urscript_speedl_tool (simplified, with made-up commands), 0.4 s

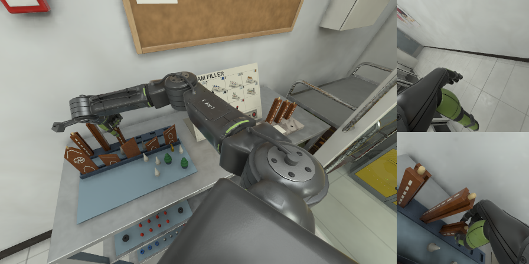R -356 462 453, 18 98 9, -45 0 89, 13, tips 15 28 125, 16 66 126, 6 44 74, -10 40 66, -22 39 59. L -491 310 -310, -1 100 0, 99 1 -10, 96, tips 15 12 123, 21 -106 124, 4 -106 125, -13 -107 122, -28 -104 102. Base. Head -52 46. Camera 565, 0 72 70, 100 0 0

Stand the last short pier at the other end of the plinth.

right: speedl(in_tool([0.000, 0.000, 0.000, 0.00, 0.00, 0.00]), a=5)
right: rq_move(255)
right: set_thumb([0.002, 0.022, -0.007])
right: set_index([0.002, -0.024, -0.006])
right: set_middle([0.000, 0.000, -0.007])
right: set_ring([0.000, 0.000, -0.007])
right: set_little([0.001, 0.001, -0.005])
left: speedl(in_tool([0.000, 0.000, 0.000, 0.00, 0.00, 0.00]), a=5)
left: rq_move(0)
left: set_thumb([0.000, 0.000, 0.000])
left: set_index([0.000, 0.000, 0.000])
left: set_middle([0.000, 0.000, 0.000])
left: set_ring([0.000, 0.000, 0.000])
left: set_little([0.000, 0.000, 0.000])
set_base([0.000, 0.000, 0.000])
set_head([0.00, 0.00])
